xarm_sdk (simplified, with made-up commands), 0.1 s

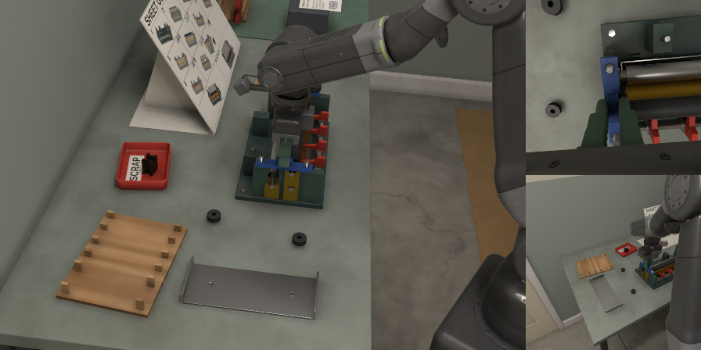R 549 32 109, 1 0 -100, 50 -87 1, 11. Base. Camera 2 912 901, 44 -64 -63, -80 -59 5
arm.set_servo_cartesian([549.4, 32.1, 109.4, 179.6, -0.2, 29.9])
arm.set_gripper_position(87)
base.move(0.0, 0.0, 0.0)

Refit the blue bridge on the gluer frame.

arm.set_servo_cartesian([549.2, 32.0, 108.8, 180.0, -0.4, 29.9])
arm.set_gripper_position(233)
base.move(0.1, 0.1, 0.0)
